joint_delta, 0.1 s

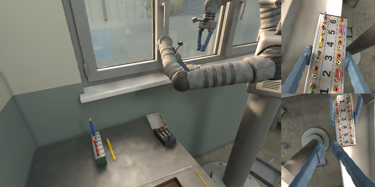R joints 167 2 -137 106 -27 67 149, 390 26 1213, 9 13 -99, 85 -53 1, 18. L joints 74 31 -60 91 151 -115 157, 484 41 1066, -35 -55 -76, -84 54 0, 74. Camera 137 1042 1428, 52 -71 -47, -82 -57 -5

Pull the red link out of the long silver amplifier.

L492501500502492504494490
